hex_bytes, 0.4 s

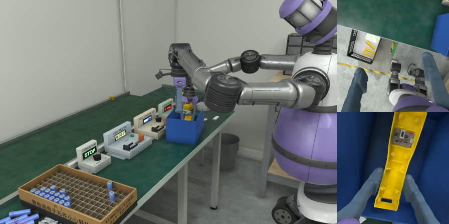R 97 592 1482, -6 97 -23, -96 0 27, 36. L 37 392 1136, -3 100 1, 0 -1 100, 100. Camera 664, 0 35 94, 100 1 0

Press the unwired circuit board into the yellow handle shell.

77C7FDA267FB8087FDBD38007FF800800800800007
